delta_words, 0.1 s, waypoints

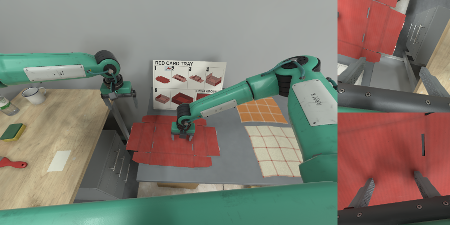R 70 651 355, 0 100 0, 100 0 -6, 80. L -207 452 411, 0 100 0, -100 0 -7, 109. Base. Head -4 50. Camera 1526, 0 77 64, 100 0 0

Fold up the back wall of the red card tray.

R left 25 down 3 near 12 tipaway 0 close 1 L right 8 down 34 away 20 tipnear 6 cw 1 tipright 1 close 32 B500500500
